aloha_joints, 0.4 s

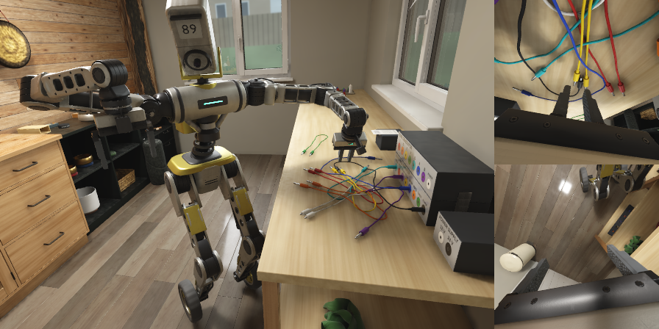R joints -6 108 26 121 -64 97 -142, 314 -344 260, 0 0 -100, 0 100 0, 110. L joints 76 65 -84 95 80 -111 172, 372 417 77, -37 28 -89, -60 -80 0, 24. Torso joints 353. Base. Camera 1064 -433 507, -80 47 -38, 53 85 -6
[1.329, 1.134, -1.464, 1.651, 1.399, -1.944, 3.009, 0.22, -0.099, 1.879, 0.458, 2.111, -1.123, 1.699, -2.484, 1.00, 0.353, 0.000, 0.000, 0.000]

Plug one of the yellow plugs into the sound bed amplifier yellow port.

[1.158, 1.135, -1.255, 1.637, 1.338, -1.998, 3.011, 0.22, -0.099, 1.881, 0.458, 2.111, -1.122, 1.699, -2.484, 1.00, 0.353, 0.000, 0.000, 0.000]
